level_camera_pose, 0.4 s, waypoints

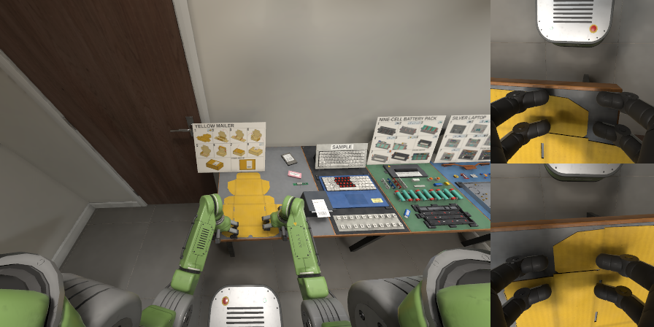R 143 808 303, -13 99 10, -99 -13 -3, 48, tips 18 -32 130, 18 32 130, -18 32 130, -18 -32 130. L -94 809 263, 14 99 -10, -99 14 -3, 48, tips 18 32 131, 18 -32 131, -18 -32 131, -18 31 129. Base. Camera 811, 0 75 66, 100 0 0
R536702326487599510401487497048t500500500i500500500m500500500r500500500 L477702316514599490401514497048t500500500i500500500m500500500r500500500 B500500500

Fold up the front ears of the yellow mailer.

R532702325486598510401486498048t500500501r500500501 L480702316514598490401514497048r500502503
